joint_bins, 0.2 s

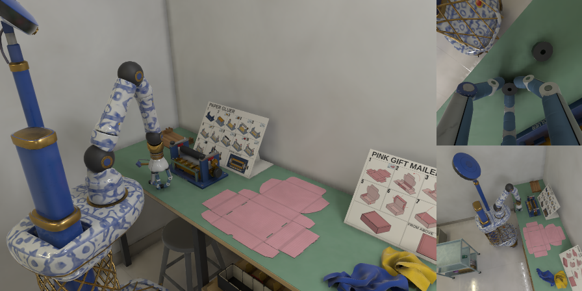R joints 11 29 11 139 -22 14 20, 360 -5 16, 0 0 -100, 100 -1 0, 19, tips 0 -17 146, 15 8 146, -16 9 146. Torso joints 518. Base. Camera -745 -1068 915, 75 50 -43, 53 -85 -6

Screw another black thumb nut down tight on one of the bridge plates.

131 126 130 128 128 130 125 8 128 128 128 128 128 128 128 128 128 128 128 128 128
